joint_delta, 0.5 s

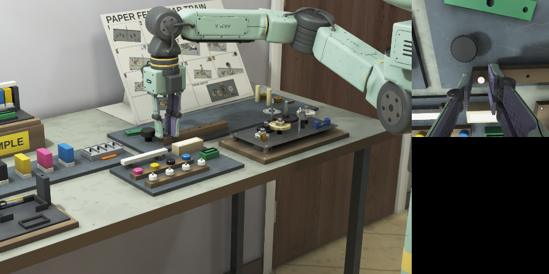R joints 18 103 -85 90 -76 95 76, 704 260 47, -1 0 -100, -5 -100 0, 22. Torso joints 552. Base. Camera -505 1156 570, 72 -61 -34, -64 -77 1

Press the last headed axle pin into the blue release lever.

R500500500500500500500478
